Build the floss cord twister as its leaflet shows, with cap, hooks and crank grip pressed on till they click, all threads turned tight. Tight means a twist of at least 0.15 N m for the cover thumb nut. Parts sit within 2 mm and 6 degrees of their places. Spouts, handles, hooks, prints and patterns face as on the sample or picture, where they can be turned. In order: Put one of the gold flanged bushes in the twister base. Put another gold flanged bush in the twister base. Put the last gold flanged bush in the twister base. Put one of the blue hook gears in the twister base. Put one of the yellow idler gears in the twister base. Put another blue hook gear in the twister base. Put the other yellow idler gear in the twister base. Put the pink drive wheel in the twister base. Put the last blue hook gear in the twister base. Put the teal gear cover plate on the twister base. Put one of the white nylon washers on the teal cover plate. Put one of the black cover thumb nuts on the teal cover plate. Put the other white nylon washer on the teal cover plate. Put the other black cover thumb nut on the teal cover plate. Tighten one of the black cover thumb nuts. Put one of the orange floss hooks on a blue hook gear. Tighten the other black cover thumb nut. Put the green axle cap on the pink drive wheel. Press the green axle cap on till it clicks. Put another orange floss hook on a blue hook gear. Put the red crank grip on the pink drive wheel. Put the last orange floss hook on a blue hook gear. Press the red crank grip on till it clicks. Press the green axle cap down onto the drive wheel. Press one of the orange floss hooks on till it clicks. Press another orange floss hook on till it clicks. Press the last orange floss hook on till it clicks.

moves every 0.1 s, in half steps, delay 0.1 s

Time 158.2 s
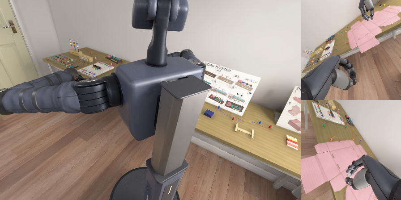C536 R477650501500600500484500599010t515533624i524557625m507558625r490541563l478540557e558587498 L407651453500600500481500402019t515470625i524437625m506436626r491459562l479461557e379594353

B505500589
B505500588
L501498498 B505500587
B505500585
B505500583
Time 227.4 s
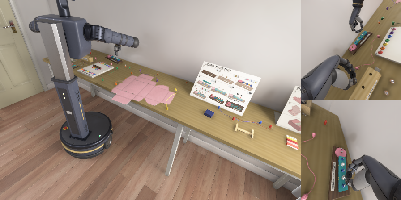C536 R416661684499600500468499595018t515530624i525563625m506562626r490542559l478540554e473600598 L336651680500600500416501446019t515470625i524437625m506436626r491459562l479461557e245593631

Rt501505499i499497500
R500504500
R501512498r500500501
R501518498l500500501
R502520501
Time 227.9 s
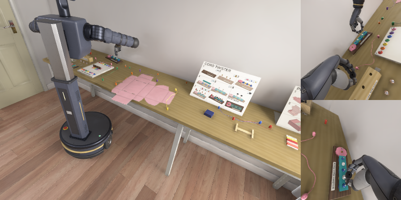C536 R417663684499600500469500595018t515529624i524563626m506562626r490542560l478540554e472601598 L336651680500600500416501446019t515470625i524437625m506436626r491459562l479461557e245593631

R500518500
R500514500499500497500
R500510500
R500508500500500500500
R501508498
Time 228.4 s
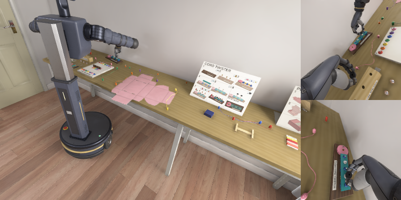C536 R417667684500600500468500595018t515529624i524563626m506562626r490542560l478540555e471603598 L336651680500600500416501446019t515470625i524437625m506436626r491459562l479461557e245593631

R501508498
R500508500
R500504500
hold
Rt500506499i499497499
hold
Rt500503499i500498499m500499499
Rt501500500i501500500m500500501
R499504497500520500500t500501500i500499500m500499500
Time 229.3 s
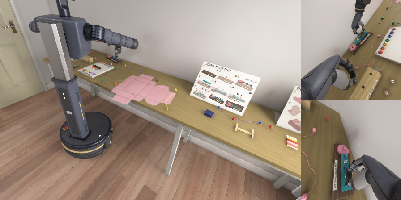C536 R417668684500600500469500595019t515529624i524563626m506562626r490542560l478540555e471603598 L336651680500600500416501446019t515470625i524437625m506436626r491459562l479461557e245593631

R498508495500554500500t500501500m500499500
R496508492500582500500
R498506495500602500500
R496504499500614500500
R495502502498618499500m500497499
